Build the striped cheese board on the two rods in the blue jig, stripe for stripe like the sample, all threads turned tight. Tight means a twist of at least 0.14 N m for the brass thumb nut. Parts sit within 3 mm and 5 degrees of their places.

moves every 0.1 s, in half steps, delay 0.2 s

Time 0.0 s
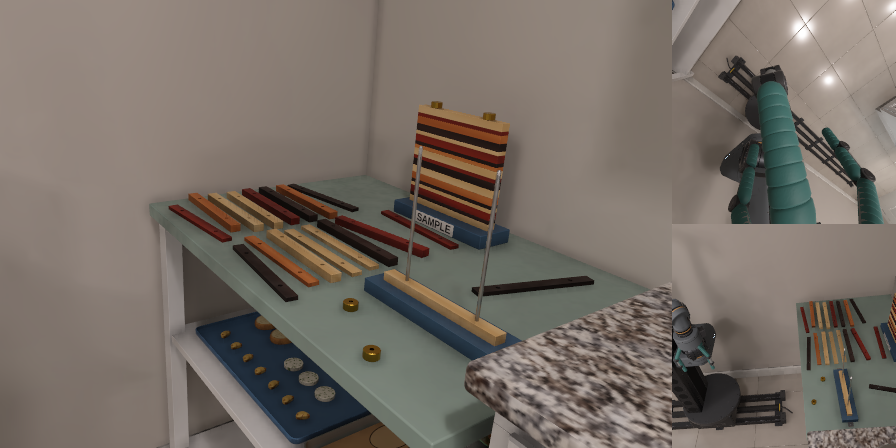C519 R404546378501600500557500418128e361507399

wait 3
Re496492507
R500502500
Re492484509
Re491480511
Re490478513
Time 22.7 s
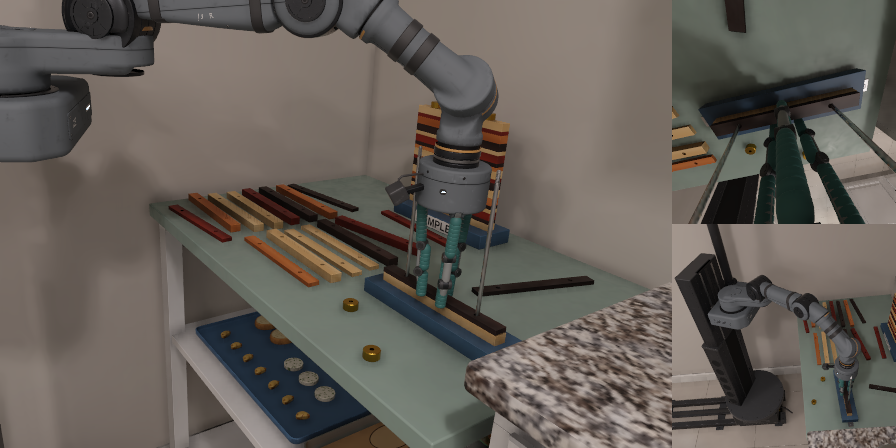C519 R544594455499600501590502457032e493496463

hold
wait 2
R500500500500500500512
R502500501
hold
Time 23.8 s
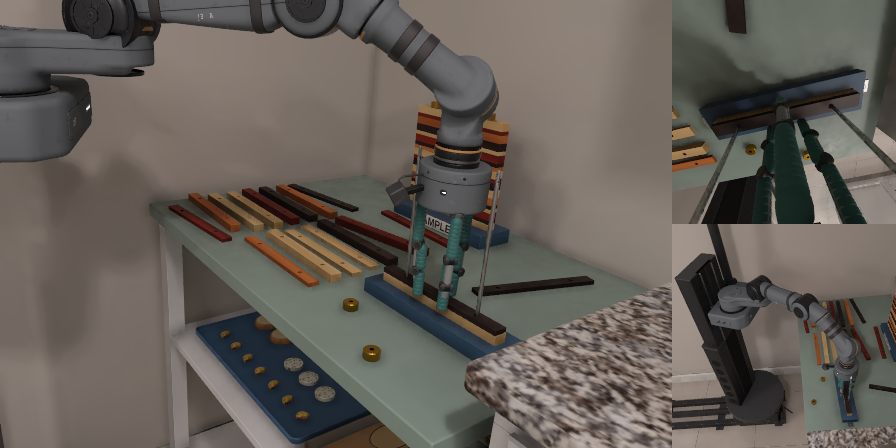C519 R544594455499600501590502457044e493496463

R502422501
R499406497
R499398497
R500396500
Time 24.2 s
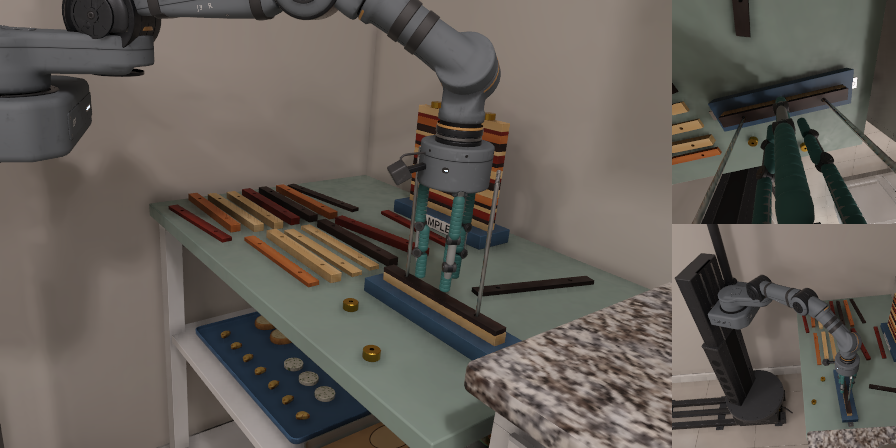C519 R545584455500600501590500457044e491488464

R499394502
R500394500
R499396502
R499398506
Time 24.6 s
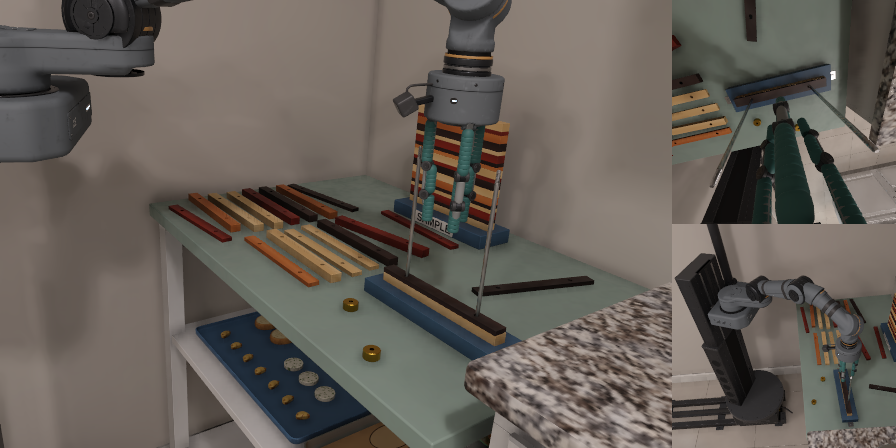C519 R545561455500600501590500457044e488475463

R494408529
R490422555501498503500
R485450582499496502500
R481480596500494500500e481480566
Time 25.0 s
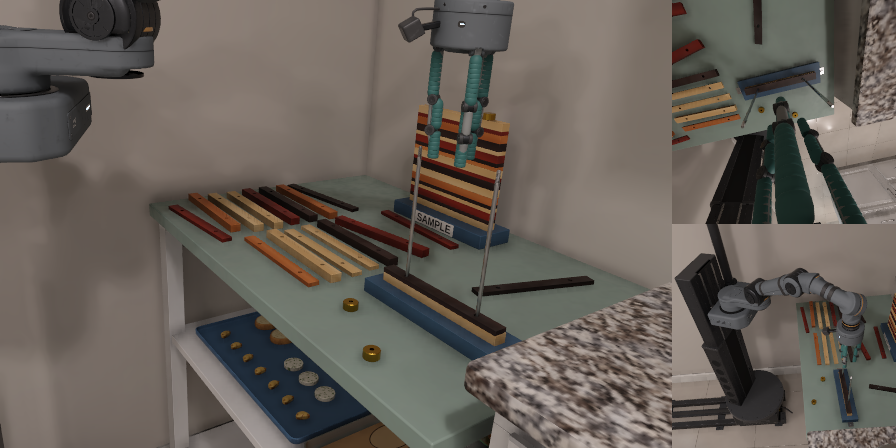C519 R544539457500600501590500457044e485467463

R478504604
R479516602500496500500
R482532597500494500500
R482546590500496500500
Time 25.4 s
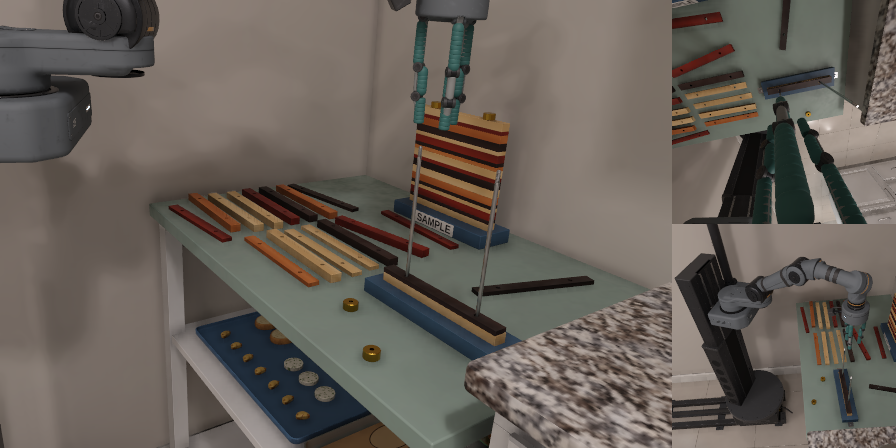C519 R540533477500600501592501460044e482463476

R485560582500496500500
R485568578500494500500
R486574572500494500500
R487576570498496499500
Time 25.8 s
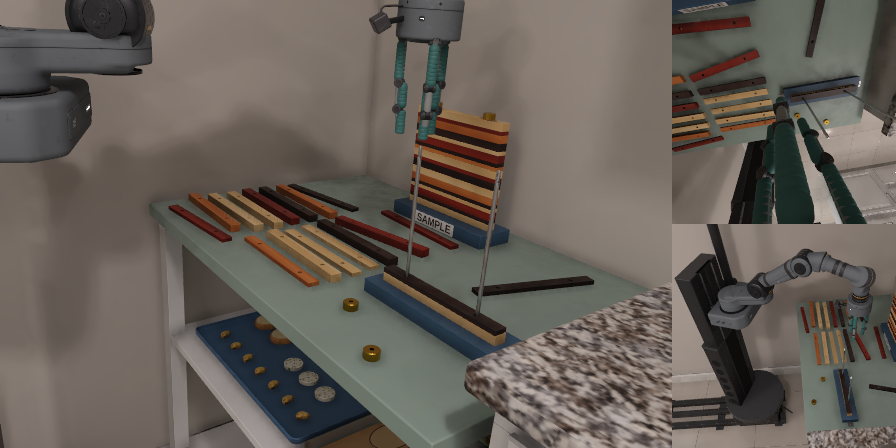C519 R536543498500600500593500464044e478463489

R487576570499496497500
R486576572501496498500
R487576567501494498500
R489576568501494498500
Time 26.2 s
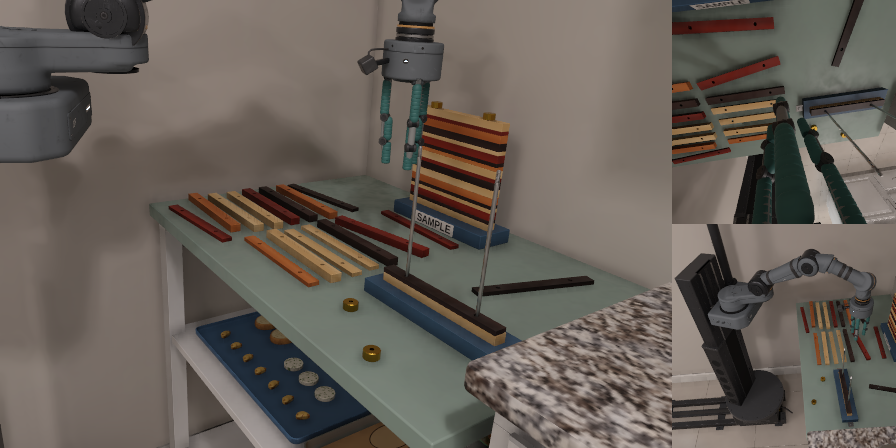C519 R533559513500600500594500467044e478469500

R487576570501496498500
R487576570500496500500
R490580562500494500500
R492580551501496498500
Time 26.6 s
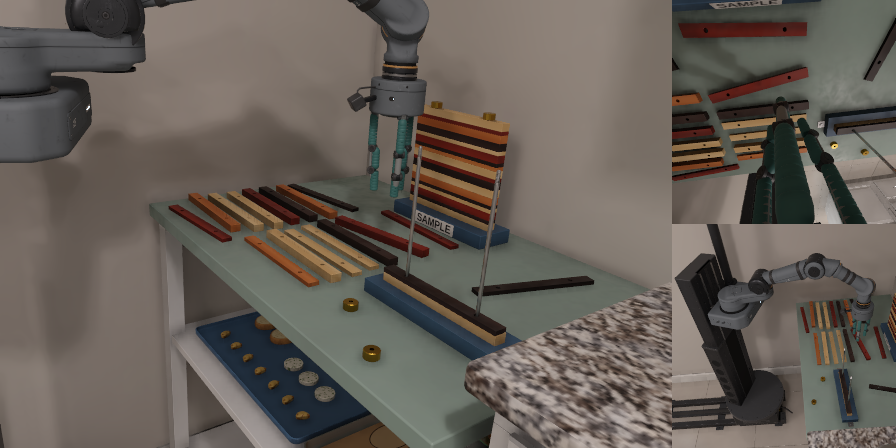C519 R530577529500600500596500470044e479480510

R496566530e498554522
R499548513e498540511
R501526503e496520502
Re500504500
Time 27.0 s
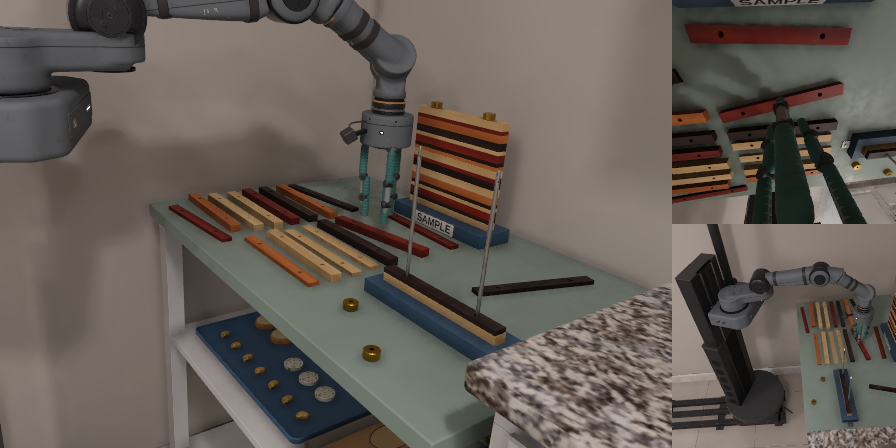C519 R528593540500600499596500473044e480494518

hold
hold
R500512500500498500500
R501522498
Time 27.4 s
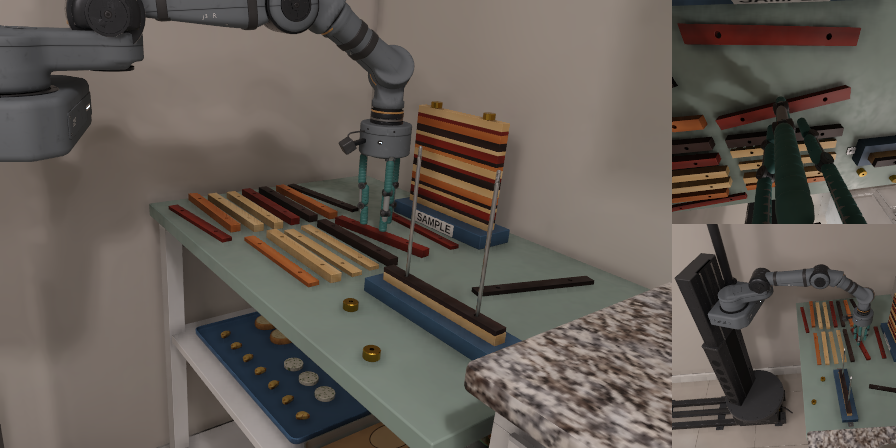C519 R528597540500600500596500473044e480497518

R501526498
R501522498
R500518500
R500514500
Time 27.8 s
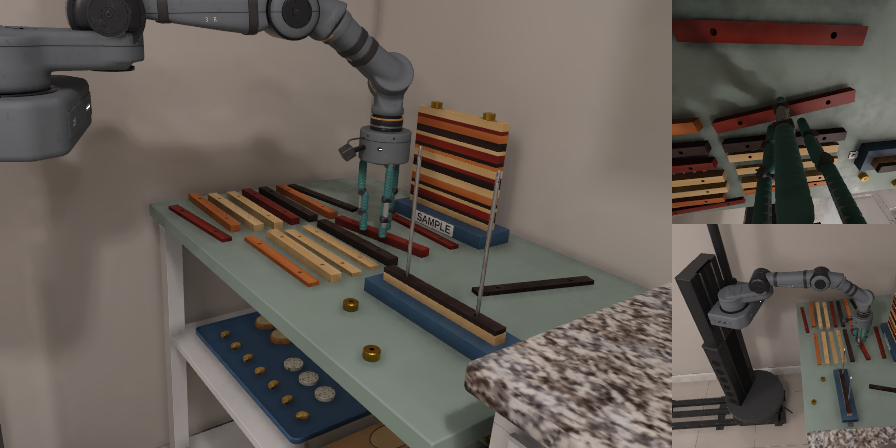C519 R528601540500600499596500474044e480500518

R500510500
hold
hold
R500498500500500500481
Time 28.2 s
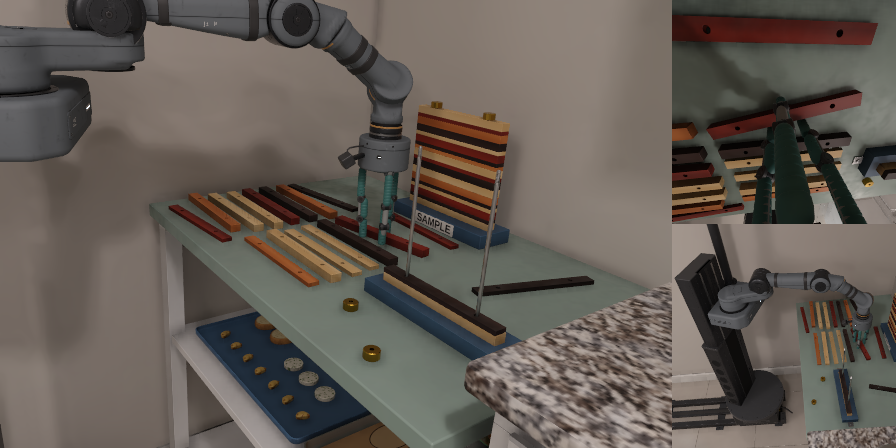C519 R528604540500600499596500474044e481503518

hold
hold
hold
hold
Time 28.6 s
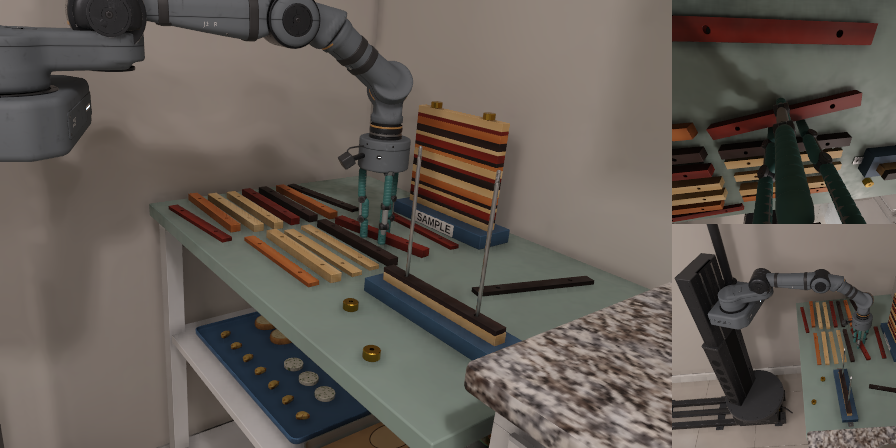C519 R528604540500600500596500474037e481503518

hold
hold
R500500500500500500490
hold
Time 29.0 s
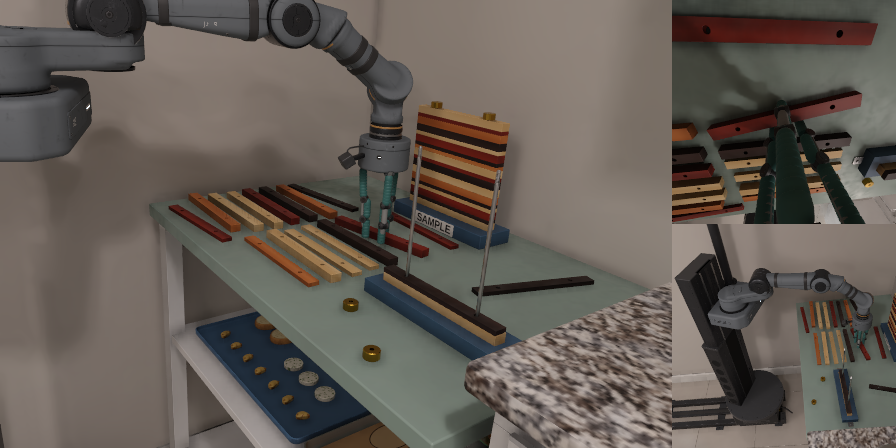C519 R528604540500600500596500474033e481503518

hold
hold
hold
R500476500502500501500
R501450498
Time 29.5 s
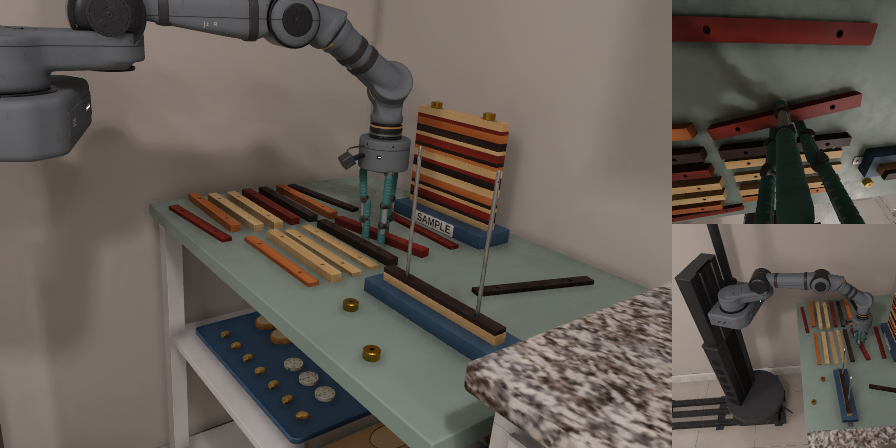C519 R528604540500600500596500474032e481503518

R502428485
R506418468
R512418446500502500500
R514424428499506502500
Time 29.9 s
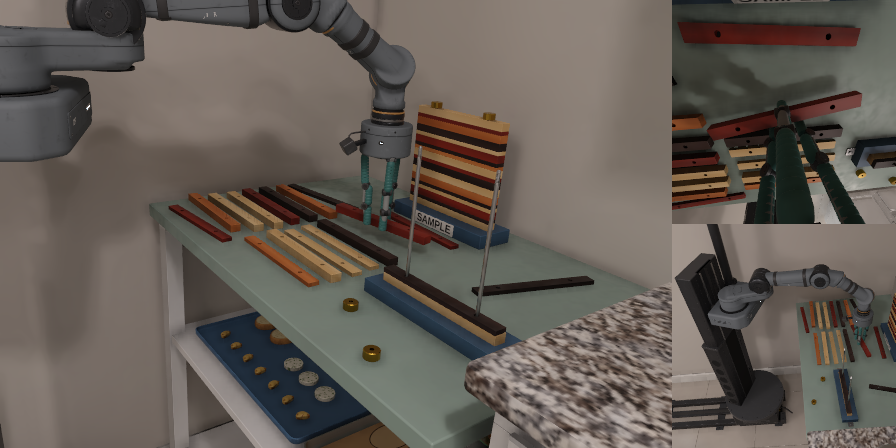C519 R528594539500600500596500474032e480494517

R514428420499506502500
R517428419499506502500
R516428421499506502500e497460451
R516428421499506502500
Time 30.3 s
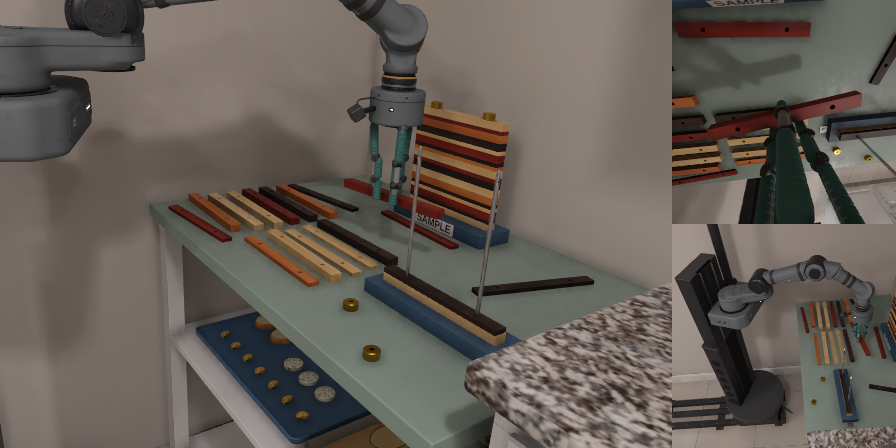C519 R531577525501600501596500471032e480479508

R515428422500504500500
R516428421500504500500
R517428419499506502500
R518428422499506502500
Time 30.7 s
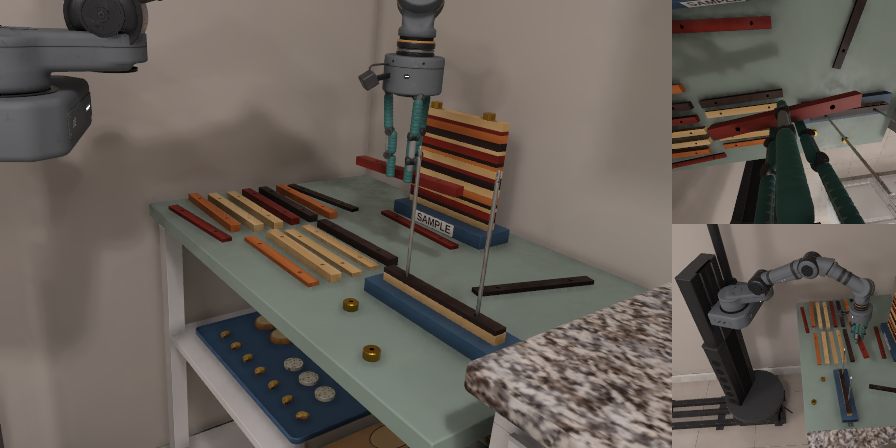C519 R535561507501600501594500467032e479469496

R519432420500506500500
R518436417500506500500
R520444411500504500500
R521454405500504500500
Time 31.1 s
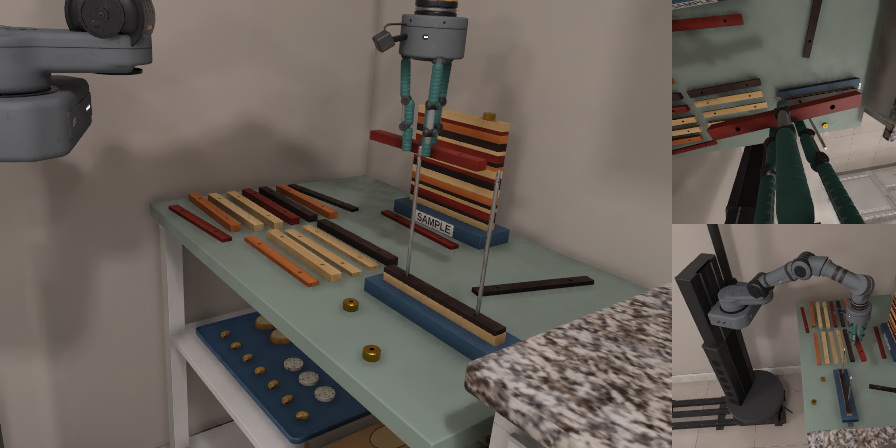C519 R539545489500600501593500463032e480464484

R521468400500506500500
R519480404499506502500
R515490422
R512496446500502500500
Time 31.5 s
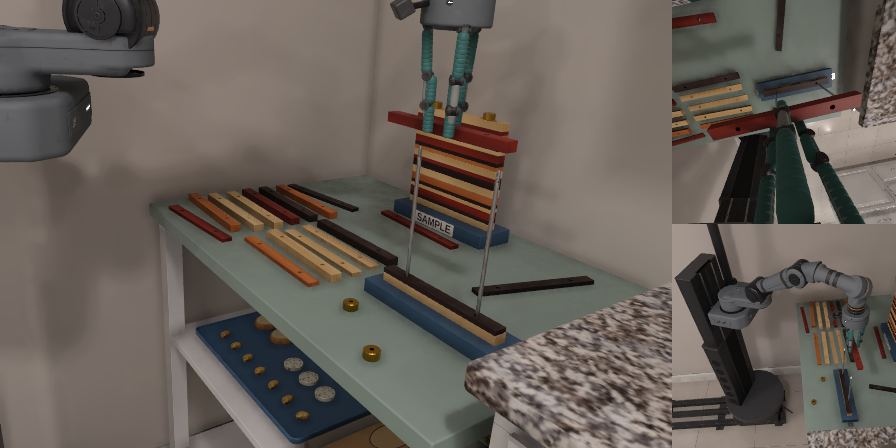C519 R543534469501600501591500459032e484465470

R507498474
R501500494
R500500500498500499500
R500500500
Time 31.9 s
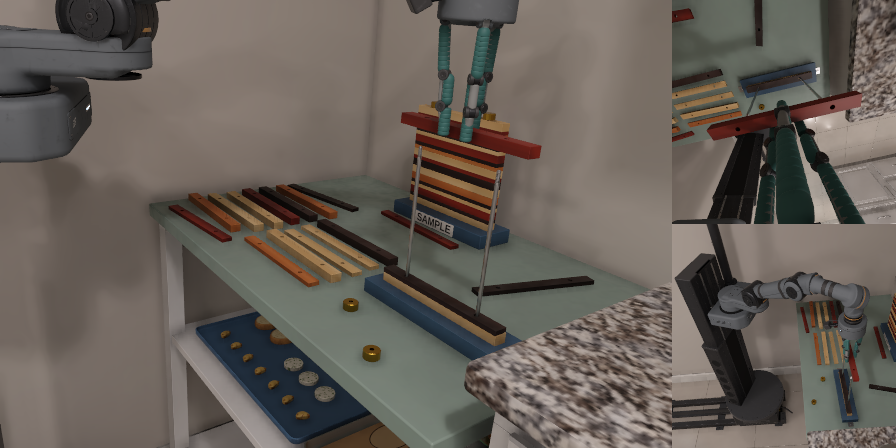C519 R546533456500600501591500458032e488470460

hold
R500502500
R496514495
R488526493
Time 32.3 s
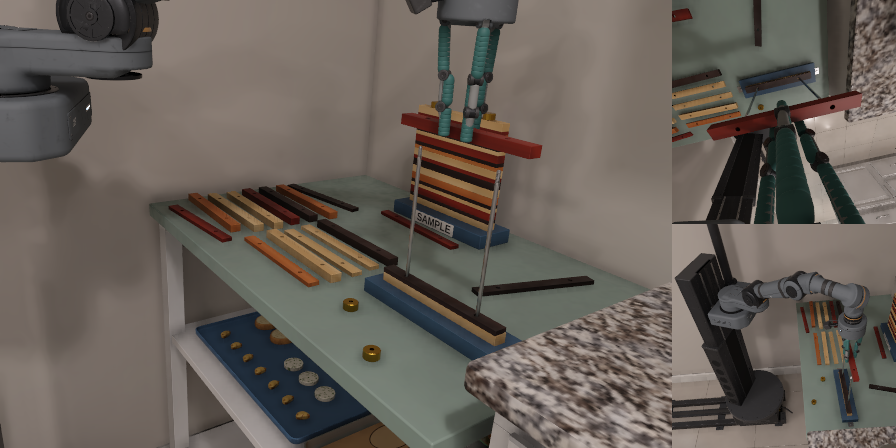C519 R546533456500600500591500458032e488469460

R491526495
R497524498
R501526498e499508509
R500526500
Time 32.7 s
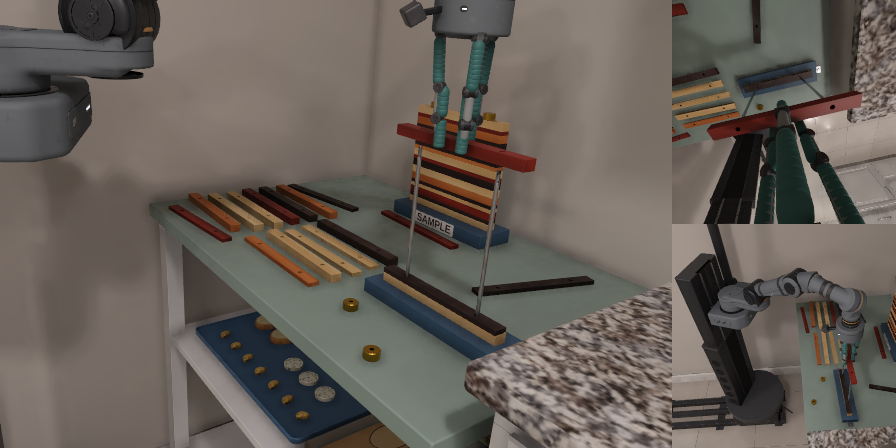C519 R544537455500600500591500458032e486467461

R499522502
R500516500
R501508498
hold
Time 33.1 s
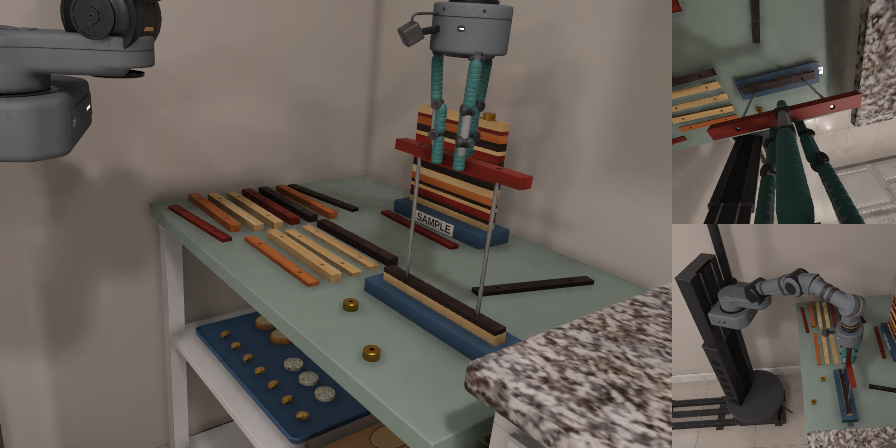C519 R544543455500600500591500458032e486468462

hold
R499520502
R500544500
R500570500498500499500
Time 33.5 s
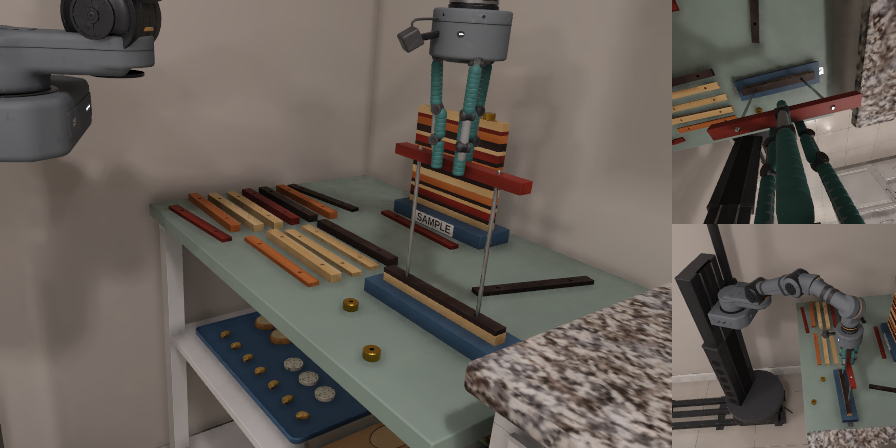C519 R544544455500600500591500458032e486468463

R500588500
R500596500
R500596500
R500598500e513556506
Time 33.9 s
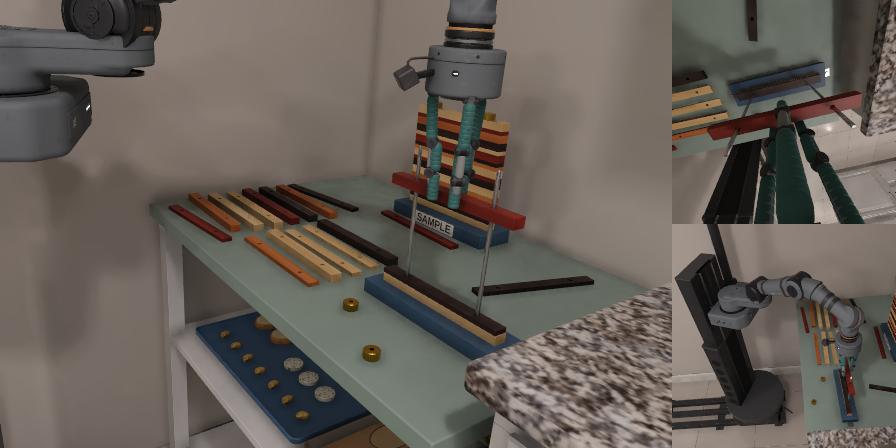C519 R544559455500600499591500458032e487473464

R500596500
R500584500
R501570498
R500548500
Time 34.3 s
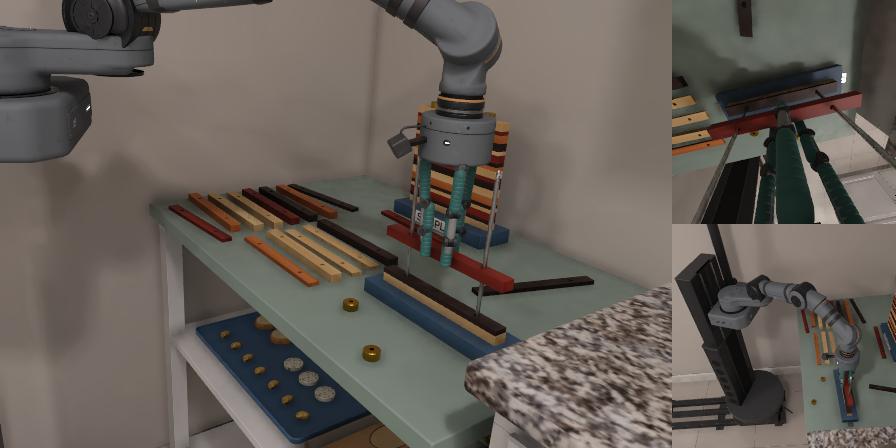C519 R544581455500600499591500457032e490485464

R500526500
R499510502
hold
hold
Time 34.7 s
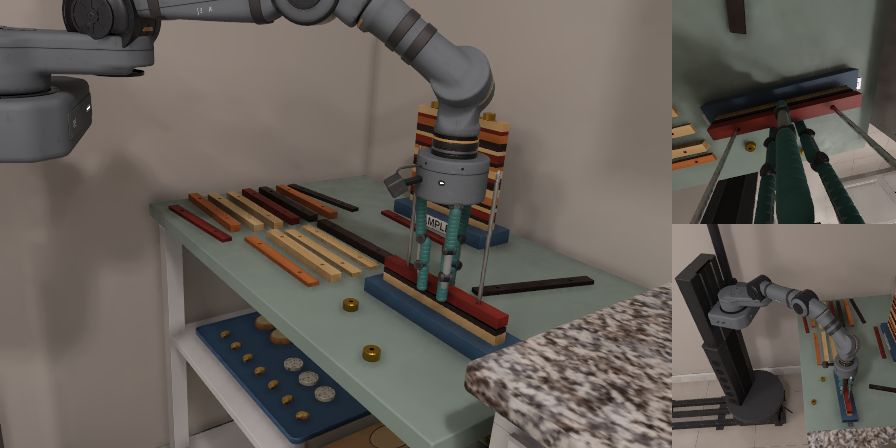C519 R544592454501600499590499457032e492492464

R501500498500500500512
hold
R500500500
hold
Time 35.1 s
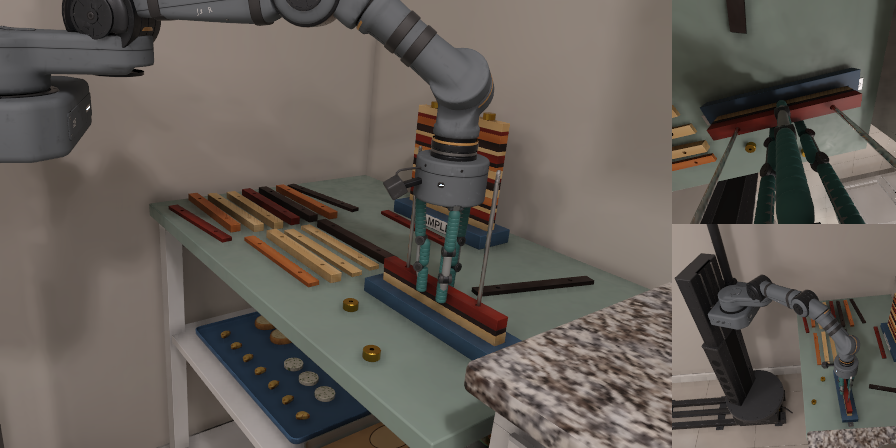C519 R544592455501600500591499458033e492492464

hold
hold
R500478500
R500450500
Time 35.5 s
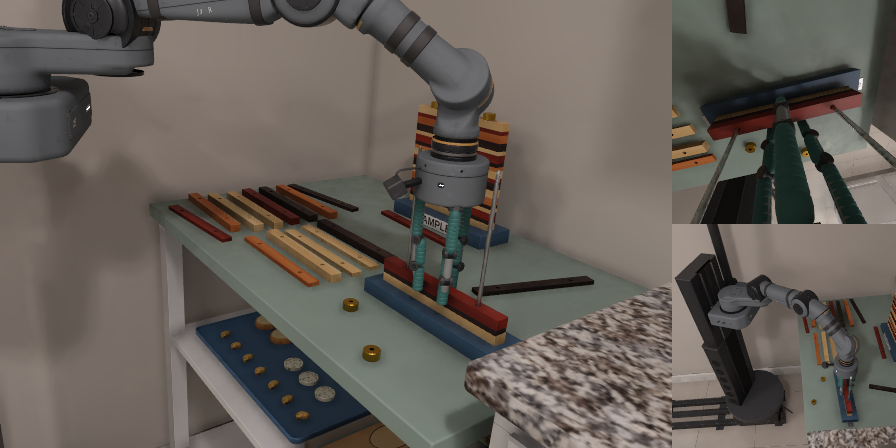C519 R544592455501600500590499457044e492492464

R500424500
R500406500501500503500
R500398500
R498398499
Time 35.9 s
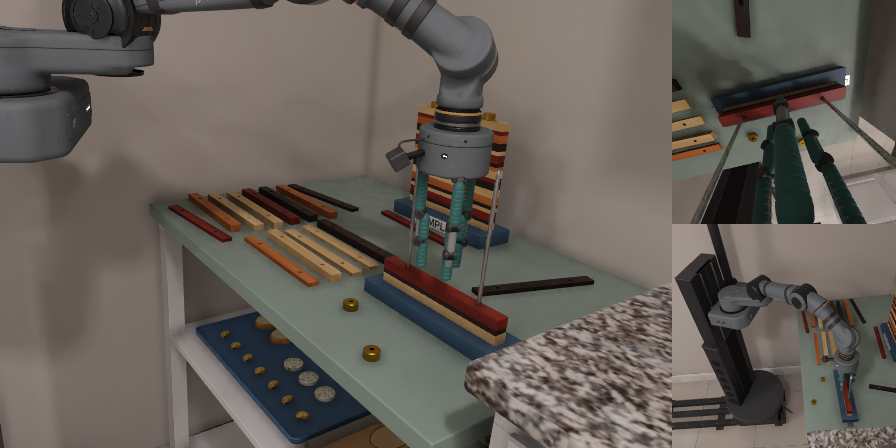C519 R544580455501600500590499457044e490485464

R498396499
R499396502
R496398507
R488404516
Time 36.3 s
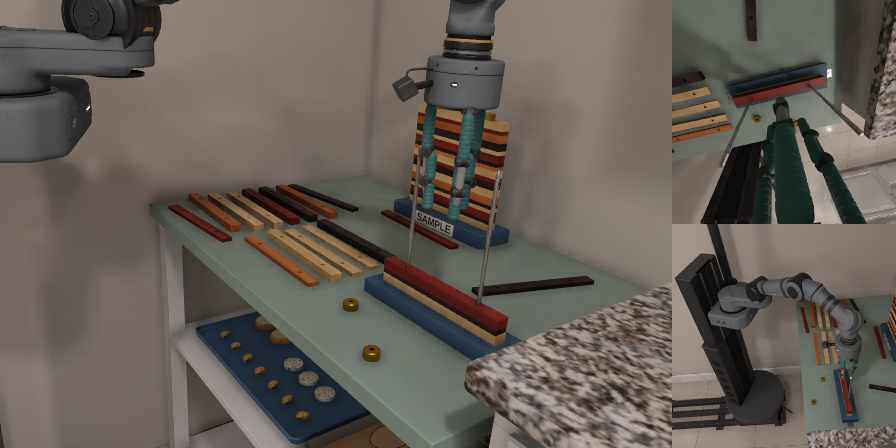C519 R544556455500600500591500458044e487473464

R471422539
R452444562e454448552
R442472579
R438496586
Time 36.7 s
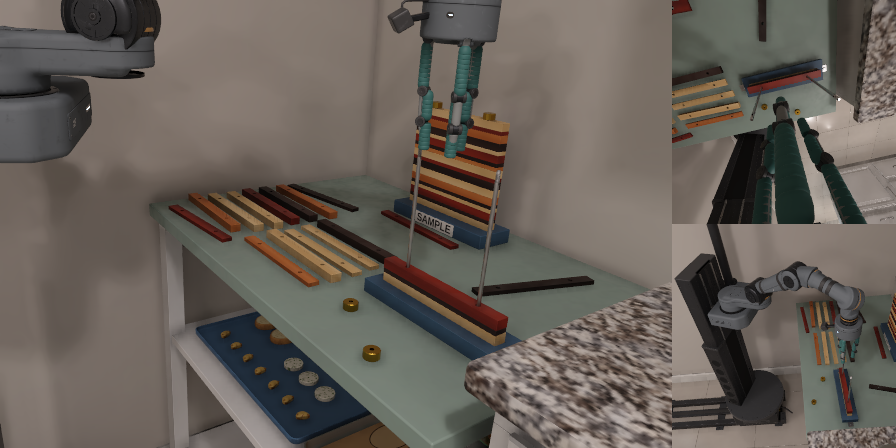C519 R540537460500600500591500458044e482463465

R441520581
R444534576
R446550572
R451562568
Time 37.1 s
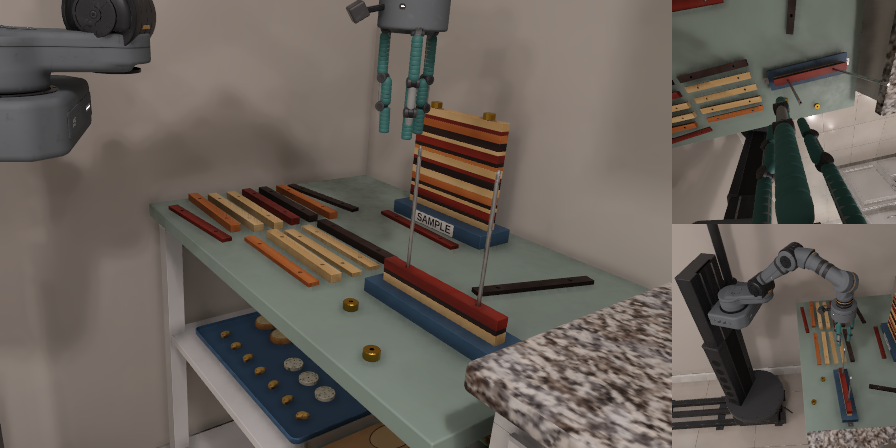C519 R527538478500600500590500457044e470453479

R455572562
R459576555
R459576555
R458576556
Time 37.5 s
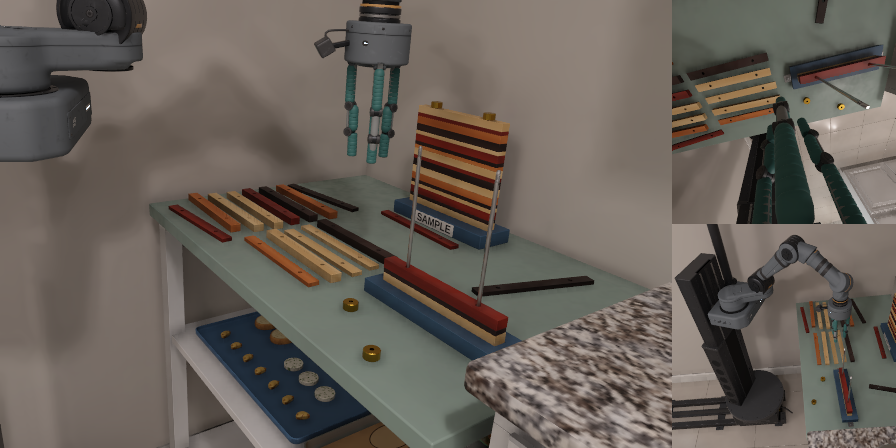C519 R516553493500600500590500457044e464452490

R458576556
R459576555
R459576555
R459578555500502500500e495544546
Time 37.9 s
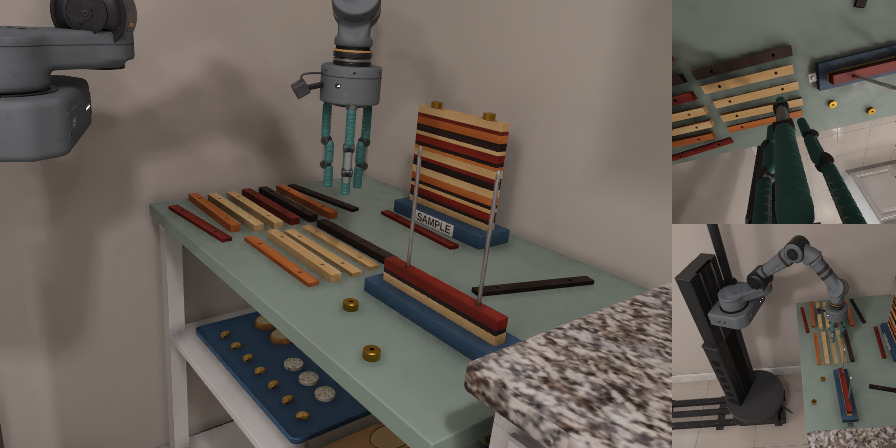C519 R507570505499600500590500457044e463456499

R462578550e497548543
R469578542e507544535
R483566524e514540523
R495548509501500498500e513532510
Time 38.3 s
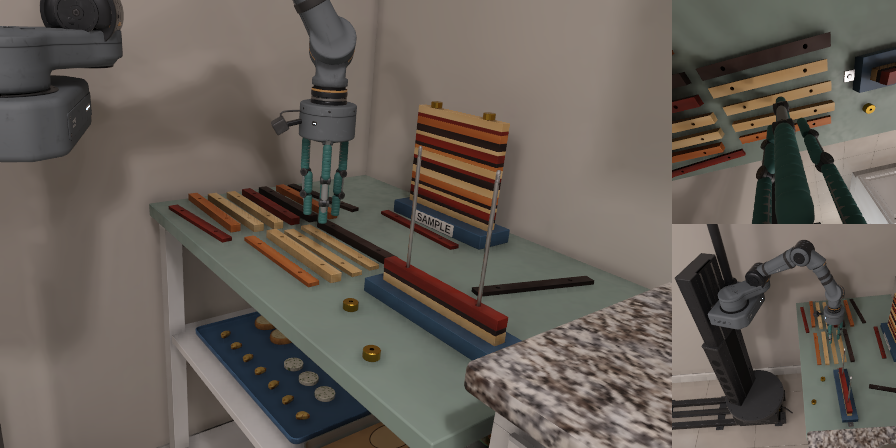C519 R498587517499600499590500456044e464466509

R499524502e508518502
Re500506500
R500500500
hold
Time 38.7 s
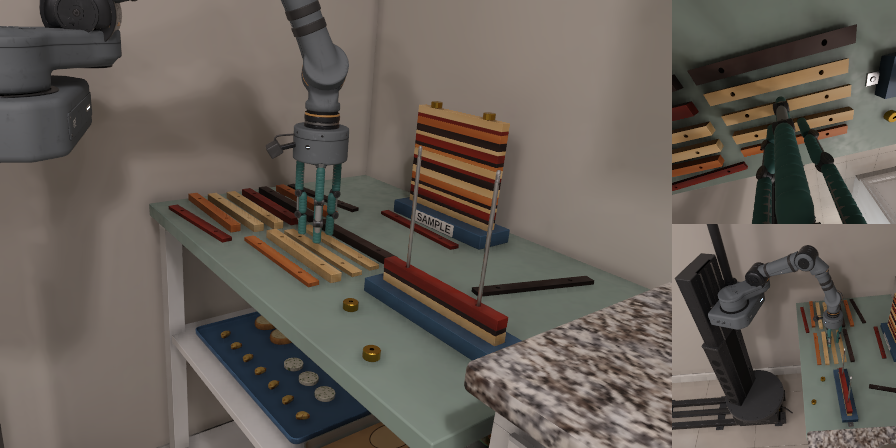C519 R497596519500600500590500456044e466473512

R501502498
R504510493
R506520490
R505526491
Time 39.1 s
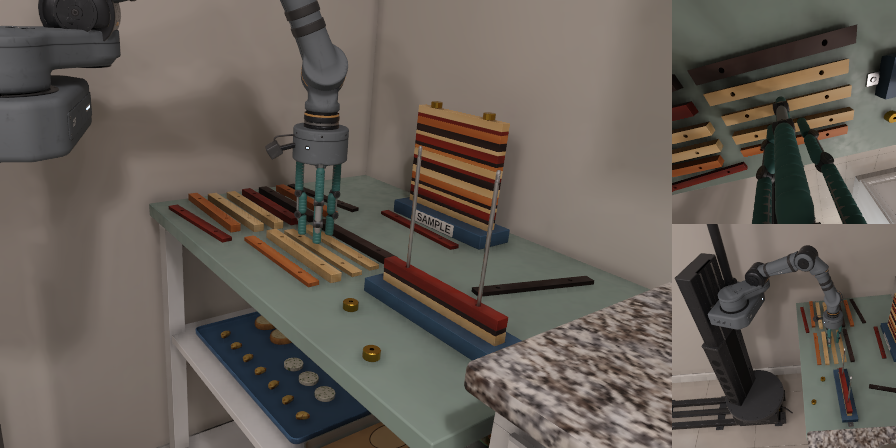C519 R497597519500600500590500457044e466473512

R502526497500498500500
R500522500
R499516502
R500510500
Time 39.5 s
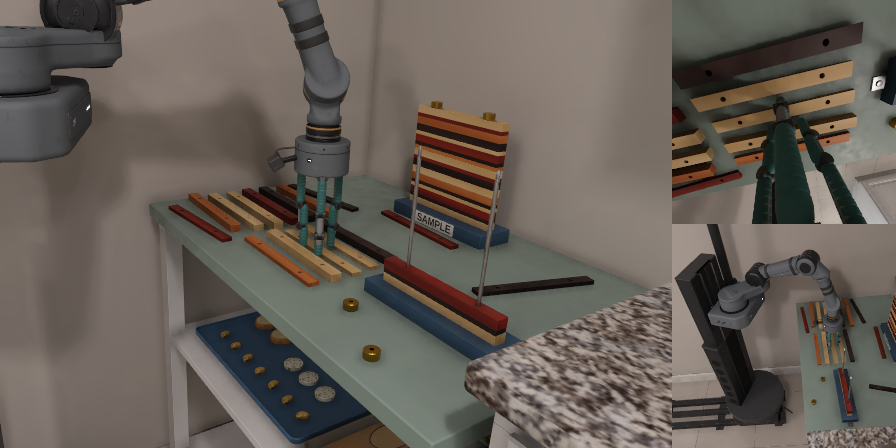C519 R498602517500600500590500457044e469477511

hold
hold
R498500499500500500480
hold
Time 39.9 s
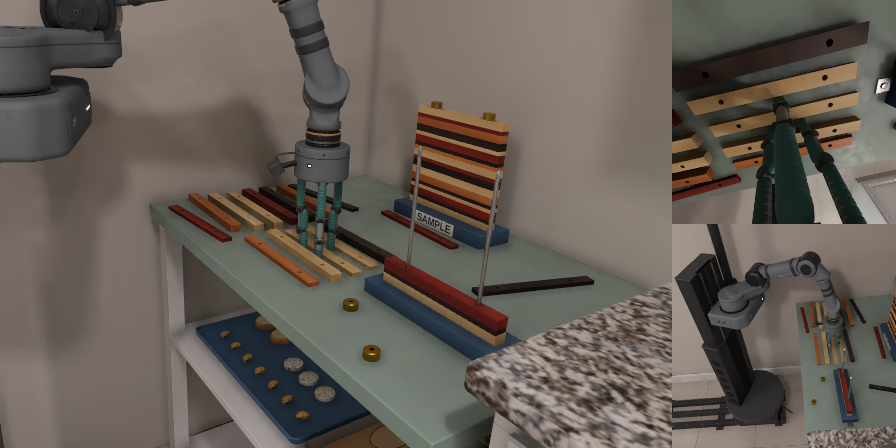C519 R498604517500600500590500457044e469479511

hold
hold
hold
hold
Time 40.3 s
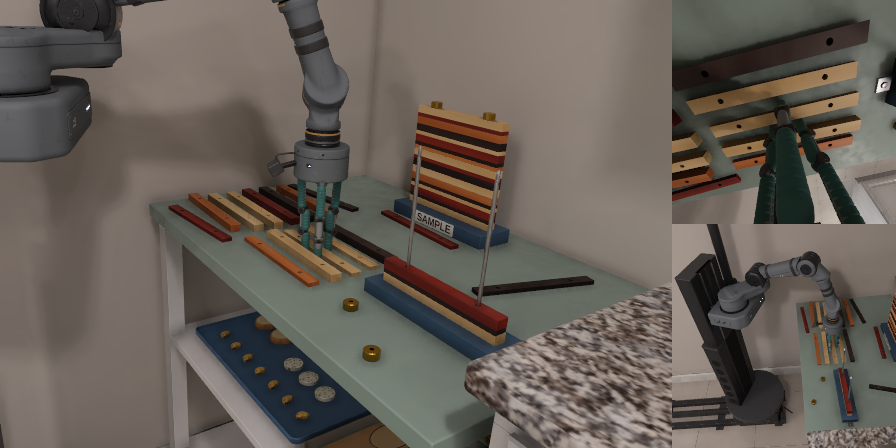C519 R498604517500600500590500457034e469479511

hold
hold
hold
hold
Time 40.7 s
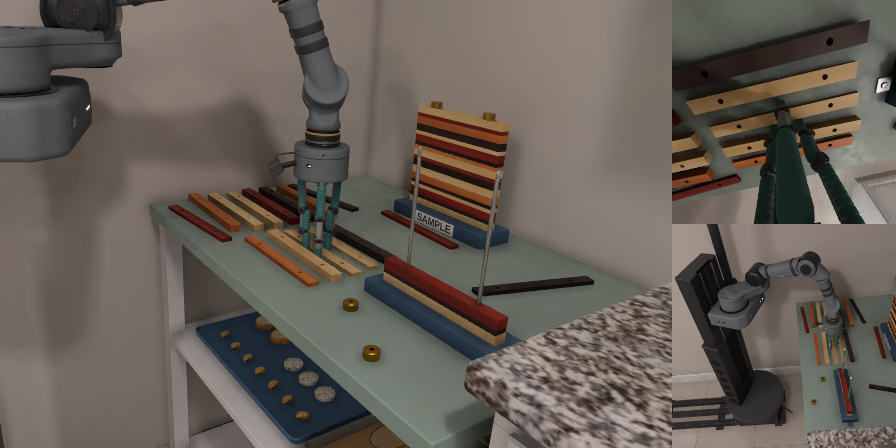C519 R498604517500600500590500457032e469479511

R500476500
R500448500502500501500
R502426497
R504414493
R511406486
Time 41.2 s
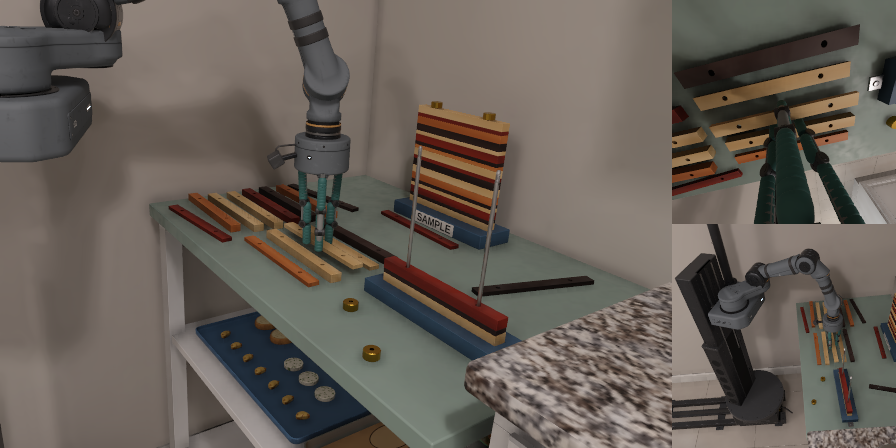C519 R498599517500600500590500457032e468474510

R518404478
R523404470
R527402465
R529402464
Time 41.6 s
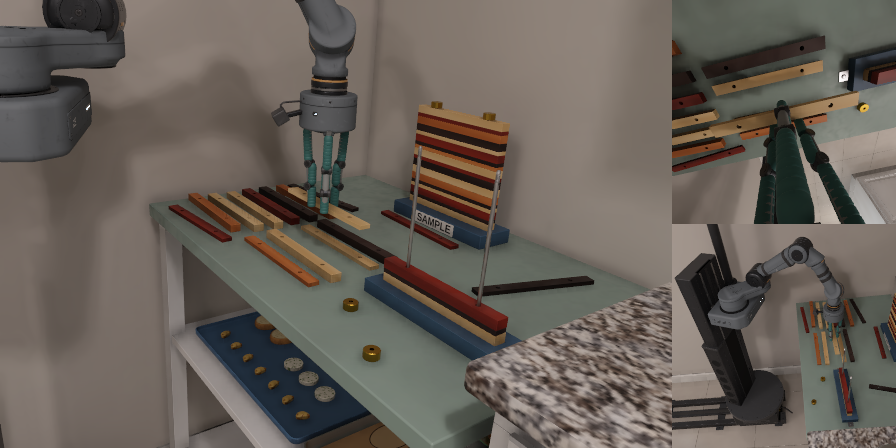C519 R500578514500600501590500457032e462460506

R529402464
R528402466
R529402464
R532406459
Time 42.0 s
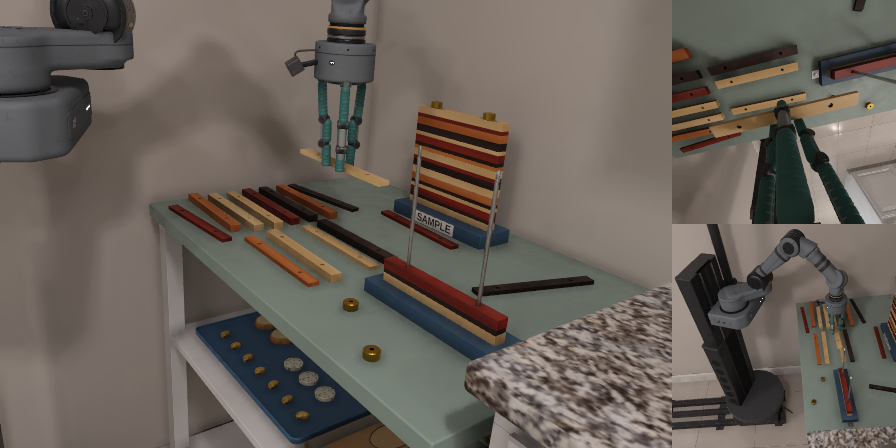C519 R506556506500600501590500457032e457450499

R539412451e507494469
R549430439
R557450427
R565476418
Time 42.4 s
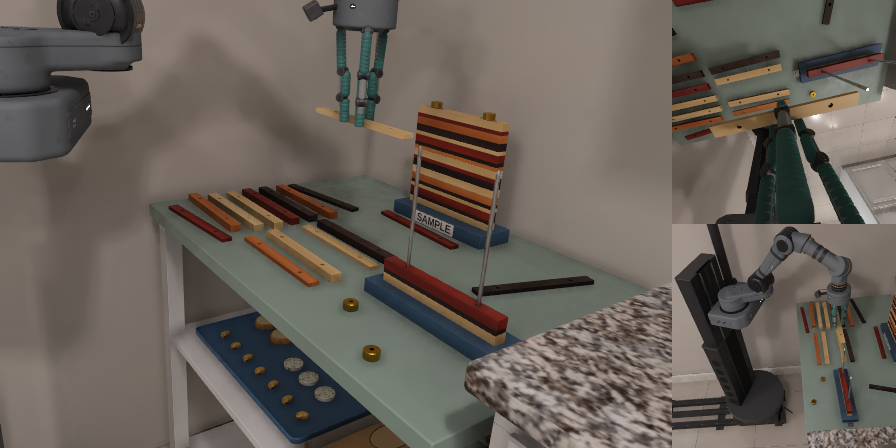C519 R513535497500600501591500458032e457446493

R571498412
R571510412
R567514414499500497500
R566516416
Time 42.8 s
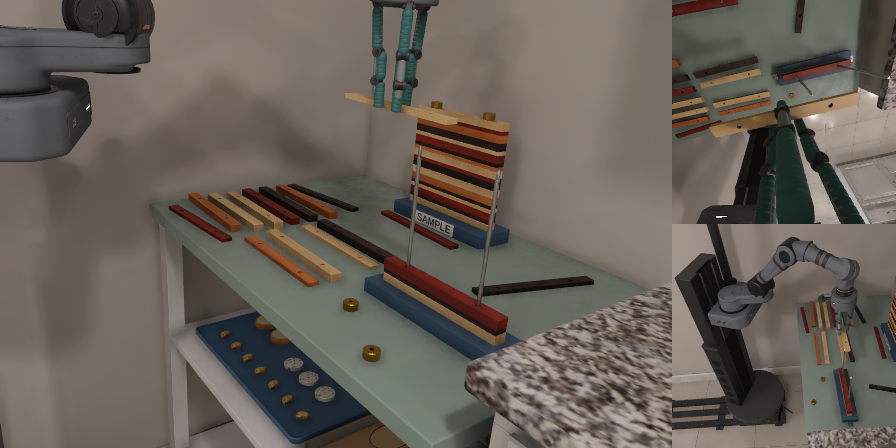C519 R526529480499600500590501457032e469451481

R564516420
R553514434
R538510453
R518502478
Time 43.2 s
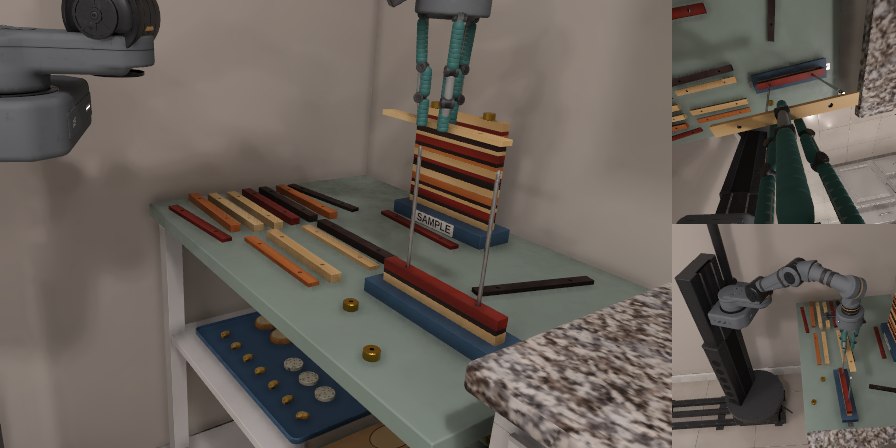C519 R541532462499600500591501457032e483463466

hold
R501498503
hold
hold
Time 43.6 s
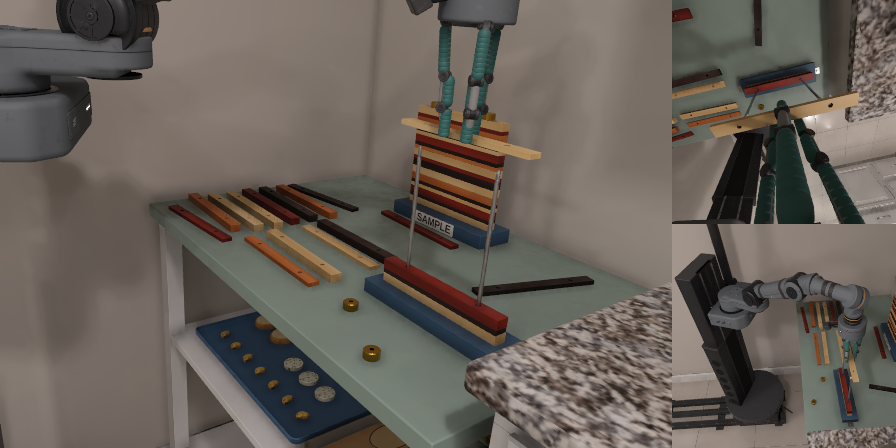C519 R546533456500600500591500458032e488470460

hold
hold
hold
R498500499
